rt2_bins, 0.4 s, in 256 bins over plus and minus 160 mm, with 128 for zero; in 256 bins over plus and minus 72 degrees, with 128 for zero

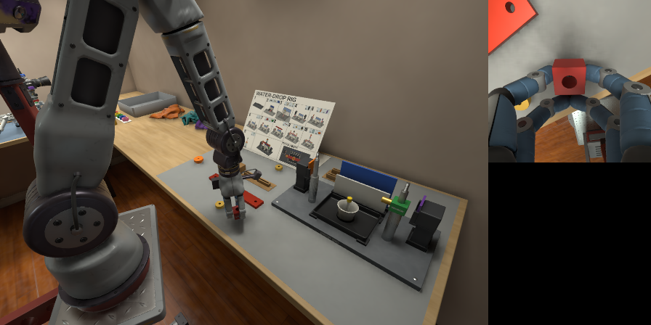R 629 98 805, 1 0 -100, -17 -99 0, 28, tips 19 -22 146, 18 22 146, -18 7 142, -18 -7 142. Base. Camera 489 -401 1291, 30 80 -52, 92 -38 -6

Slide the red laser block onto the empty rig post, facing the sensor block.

0 190 116 188 126 128 190 229 128 128 128 128 128 128 128 128 128 128 128 128 128 128 128
